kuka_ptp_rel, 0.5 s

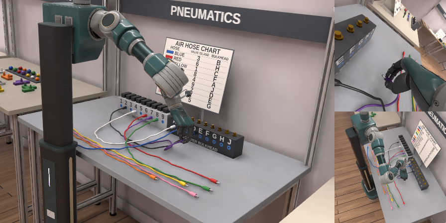R joints -34 63 -6 122 24 -98 142, 232 -416 73, 0 4 -100, -27 -96 -4, 9, tips 15 33 124, 23 58 125, 6 56 125, -10 43 56, -22 41 51. Torso joints 894. Base. Camera -1106 -1118 714, 81 48 -32, 53 -85 6

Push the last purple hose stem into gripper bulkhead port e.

PTP_REL {A1 18.97, A2 -4.92, A3 -10.02, A4 -9.74, A5 -2.32, A6 -0.82, A7 -10.21}
GRIP(0.0)
